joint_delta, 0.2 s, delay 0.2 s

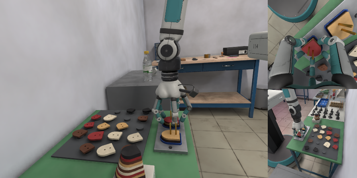R joints 10 38 131 0 11 -4, 418 -62 34, 0 0 -100, 99 -11 0, 61, tips 0 -38 147, 36 -12 146, 23 31 147, -22 31 147, -36 -12 147. Torso joints 651. Base. Camera 417 496 303, 23 -94 -26, -97 -21 -9

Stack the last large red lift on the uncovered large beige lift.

R500396527501577499498t500502500i500500500m499499500r501498500l502501500
